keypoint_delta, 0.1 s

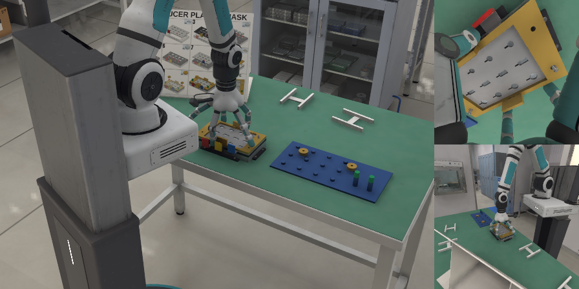R 16 878 1382, -2 100 0, 53 1 85, 121, tips 0 -65 149, 112 -36 129, 40 58 148, -40 57 148, -112 -37 130. Base. Camera 919, 0 56 83, 100 1 0

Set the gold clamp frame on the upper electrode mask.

R500482500496499494504499506t500495500i500500500m503503500r497503500l500500501
